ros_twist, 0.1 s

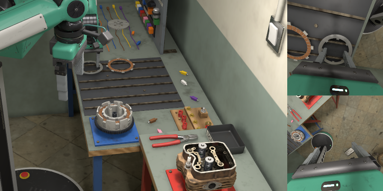R 394 -423 503, 0 0 -100, 0 -100 0, 110. L 176 442 23, 1 0 -100, -91 -40 -1, 56. Base. Camera 728 -1354 1138, -14 82 -56, 98 20 5

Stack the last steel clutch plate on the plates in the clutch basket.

right_twist: {linear: {x: 0.000, y: 0.000, z: 0.000}, angular: {x: 0.00, y: 0.00, z: 0.00}}
right_gripper: {position: 0.110}
left_twist: {linear: {x: 0.001, y: -0.001, z: -0.014}, angular: {x: 0.00, y: 0.00, z: 0.00}}
left_gripper: {position: 0.056}
cmd_vel: {linear: {x: 0.000, y: 0.000}, angular: {z: 0.00}}
